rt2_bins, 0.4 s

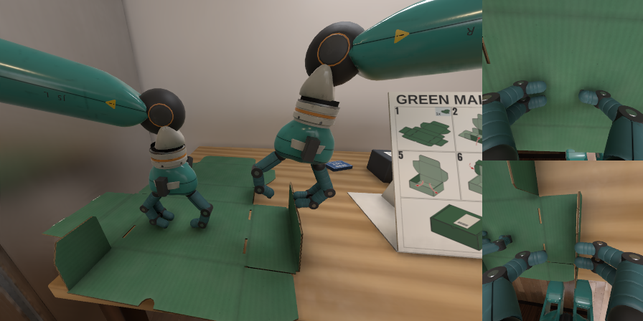R 471 -30 80, 0 18 -98, 0 -98 -18, 37, tips 0 -30 129, 12 24 129, -12 24 129. L 463 178 2, 1 1 -100, -2 -100 -1, 43, tips 0 31 130, 12 -30 131, -12 -30 130. Base. Head 8 23. Camera 197 12 272, 91 13 -39, 14 -99 0

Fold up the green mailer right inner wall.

0 127 152 111 48 128 128 165 128 128 128 128 131 129 128 131 129 128 128 128 128 128 128 155 128 127 127 128 129 127 128 129 127 128 128 128 128 128
